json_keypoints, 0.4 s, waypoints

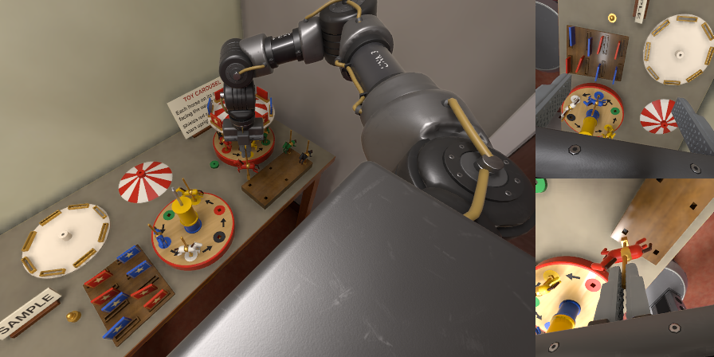R 518 -371 209, 0 0 -100, -67 -74 0, 5. L 601 200 422, 0 0 -100, 100 -3 0, 110. Base. Camera 103 -52 763, 43 -43 -80, -71 -71 0
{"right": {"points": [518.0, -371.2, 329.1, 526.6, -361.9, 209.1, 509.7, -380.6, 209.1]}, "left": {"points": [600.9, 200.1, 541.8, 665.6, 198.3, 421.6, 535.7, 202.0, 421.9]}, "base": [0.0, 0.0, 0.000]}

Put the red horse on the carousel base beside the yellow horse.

{"right": {"points": [513.3, -267.5, 326.0, 523.0, -267.1, 206.0, 503.0, -268.1, 206.0]}, "left": {"points": [600.4, 199.9, 542.3, 665.2, 198.1, 422.2, 535.2, 201.8, 422.4]}}
